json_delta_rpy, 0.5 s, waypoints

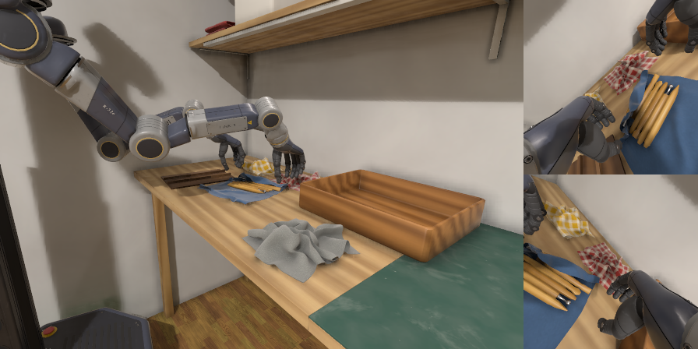R 681 -165 829, 4 3 -100, 88 47 5, 45, tips 15 17 125, 21 76 126, 3 77 126, -13 77 122, -27 79 109. L 590 46 826, 8 0 -100, -100 -2 -8, 33, tips 15 -23 125, 21 -71 126, 4 -71 125, -12 -72 122, -27 -74 109. Base. Camera 226 -893 1070, 44 86 -27, 89 -46 1

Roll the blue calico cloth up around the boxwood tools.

{"right": {"position": {"x": -0.1, "y": 0.4, "z": 0.2}, "thumb": {"thumb_x": 0.2, "thumb_y": 0.1, "thumb_z": 0.0}, "index": {"index_x": -0.8, "index_y": -0.1, "index_z": 0.2}, "middle": {"middle_x": 0.0, "middle_y": 0.1, "middle_z": 0.0}, "ring": {"ring_x": 0.0, "ring_y": -0.8, "ring_z": 0.0}, "little": {"little_x": 0.1, "little_y": -0.2, "little_z": 0.9}}, "left": {"position": {"x": -32.6, "y": 46.0, "z": 18.0}, "rotation": {"roll": -0.1, "pitch": 1.5, "yaw": -4.8}, "grip": 0.36, "thumb": {"thumb_x": 0.1, "thumb_y": 0.6, "thumb_z": 0.0}, "index": {"index_x": 0.0, "index_y": -0.3, "index_z": 0.0}, "middle": {"middle_x": 0.0, "middle_y": -0.4, "middle_z": 0.0}, "ring": {"ring_x": 0.2, "ring_y": -0.4, "ring_z": 0.0}, "little": {"little_x": 0.1, "little_y": -0.4, "little_z": 0.0}}}
